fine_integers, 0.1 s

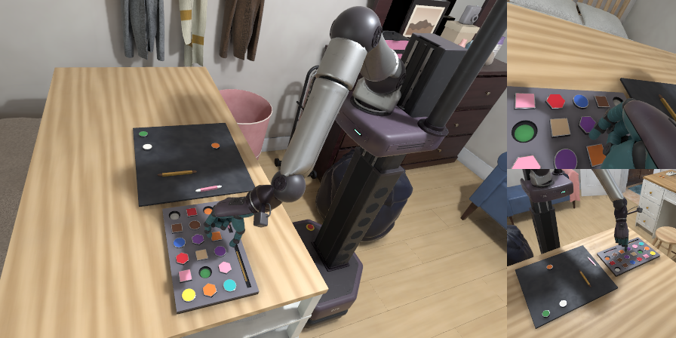R 618 247 945, 15 11 -98, 79 -61 5, 31, tips 15 15 124, 15 78 125, 6 44 71, -10 42 62, -22 40 56. Base. Camera 787 699 1591, -34 -69 -64, -93 33 14
61833,24706,94494,-27726,-13699,-2911,3112,1486,1510,12408,1488,7834,12505,622,4410,7122,-1009,4209,6172,-2209,3982,5647,0,0,0

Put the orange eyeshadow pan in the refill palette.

60646,19116,95396,-27756,-13868,-2479,3005,1492,1531,12410,1493,7855,12489,623,4344,7407,-1009,4209,6372,-2109,3982,5847,-16,-19,0
